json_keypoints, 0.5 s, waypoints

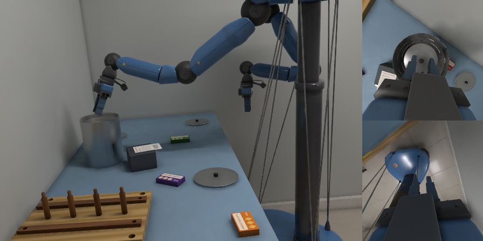R 193 -210 97, 0 0 -100, 5 -100 0, 21. L 741 389 238, 31 30 -90, 70 -71 0, 32. Base. Camera -123 1657 574, 34 -90 -27, -94 -33 -8
{"right": {"points": [193.0, -210.4, 217.2, 192.1, -189.8, 97.2, 194.2, -230.6, 97.1]}, "left": {"points": [704.0, 353.5, 346.1, 758.9, 370.6, 237.6, 722.5, 407.7, 237.5]}, "base": [0.0, 0.0, 0.000]}

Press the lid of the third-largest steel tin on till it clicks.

{"right": {"points": [192.9, -210.6, 217.1, 192.0, -189.9, 97.1, 194.1, -230.7, 97.1]}, "left": {"points": [638.1, 294.1, 354.1, 687.7, 309.7, 242.9, 649.5, 344.9, 243.0]}, "base": [-0.1, -0.1, 0.000]}
